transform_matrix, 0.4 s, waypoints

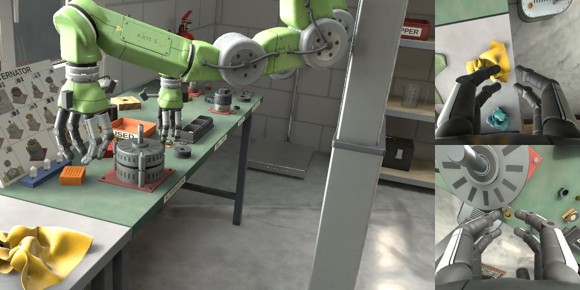R 425 -84 116, 0 0 -100, 57 -82 0, 23, tips 18 -19 146, 18 20 146, -18 19 147, -18 -19 146. L 393 411 241, 0 0 -100, -99 17 0, 23, tips 18 20 147, 18 -20 147, -18 -19 147, -18 19 147. Base. Camera -106 1170 614, 27 -90 -36, -95 -31 8
right matrix: 0.824 0.566 0.000 0.425 0.566 -0.824 -0.001 -0.084 0.000 0.001 -1.000 0.116; gripper: 0.023; thumb: 0.018 -0.019 0.146; index: 0.018 0.020 0.146; middle: -0.018 0.019 0.147; ring: -0.018 -0.019 0.146
left matrix: -0.170 -0.985 -0.004 0.393 -0.985 0.170 0.003 0.411 -0.002 0.004 -1.000 0.241; gripper: 0.023; thumb: 0.018 0.020 0.147; index: 0.018 -0.020 0.147; middle: -0.018 -0.019 0.147; ring: -0.018 0.019 0.147
base: 0.000 0.000 0.000

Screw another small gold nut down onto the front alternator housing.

right matrix: 0.791 0.612 0.001 0.425 0.612 -0.791 -0.001 -0.085 0.000 0.001 -1.000 0.116; thumb: 0.018 -0.018 0.146; index: 0.018 0.019 0.146; middle: -0.018 0.018 0.147
left thumb: 0.018 0.020 0.146; index: 0.018 -0.019 0.147; ring: -0.018 0.019 0.146
